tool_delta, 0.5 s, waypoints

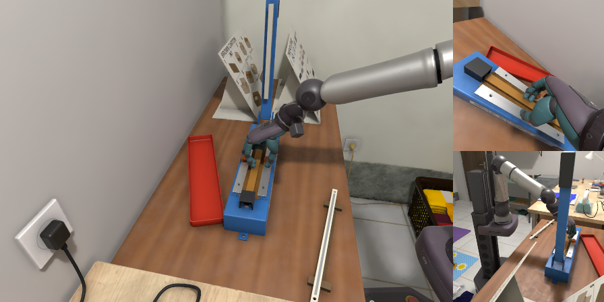R 76 507 632, 0 100 0, -97 0 23, 24, tips 15 27 125, 24 66 125, 6 66 125, -10 40 66, -22 39 59. Base. Camera 596, -2 59 81, 100 4 0

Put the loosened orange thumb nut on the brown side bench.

R451495500500500500501t500500500i500500500m500500500r500500500l500500500 B500500500
